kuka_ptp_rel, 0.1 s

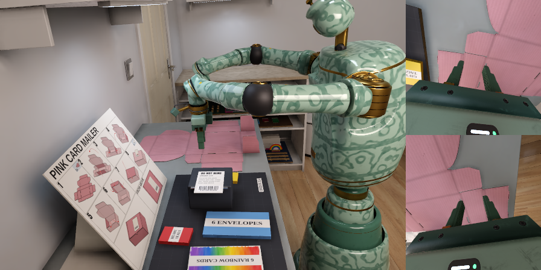R joints 109 40 -103 79 133 -100 68, 574 -257 74, -2 7 -100, 0 -100 -7, 43. L joints 105 16 -97 72 131 -100 85, 572 66 75, -1 -8 -100, -1 -100 8, 44. Torso joints 289. Base. Camera 463 1157 546, 9 -92 -37, -100 -7 -7

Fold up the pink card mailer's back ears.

R: PTP_REL {A1 -1.69, A2 -1.14, A3 -0.32, A4 -2.21, A5 -1.45, A6 1.88, A7 -1.90}
L: PTP_REL {A1 -1.86, A2 -0.69, A3 0.05, A4 -2.15, A5 -1.74, A6 1.28, A7 -1.97}
